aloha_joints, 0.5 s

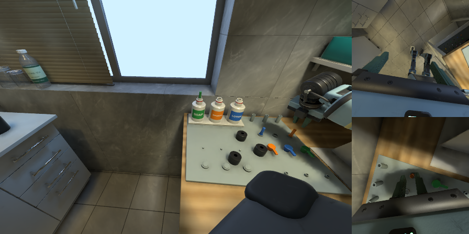R joints 144 111 -100 98 -121 99 -100, 269 -755 104, -6 -41 -91, -99 13 0, 24. L joints 15 136 53 113 141 -95 53, 362 236 350, 0 0 -100, 0 -100 0, 110. Torso joints 340. Base. Head -33 36. Camera 209 -47 456, 68 -44 -59, -54 -84 0
[0.265, 2.365, 0.931, 1.964, 2.460, -1.650, 0.929, 1.00, 2.509, 1.933, -1.741, 1.708, -2.109, 1.725, -1.739, 0.22, 0.340, 0.000, 0.000, 0.000, -0.574, 0.637]

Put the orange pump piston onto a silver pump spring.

[0.266, 2.365, 0.932, 1.964, 2.460, -1.650, 0.929, 1.00, 2.481, 1.946, -1.786, 1.712, -2.101, 1.656, -1.709, 0.22, 0.340, 0.000, 0.000, 0.000, -0.574, 0.637]
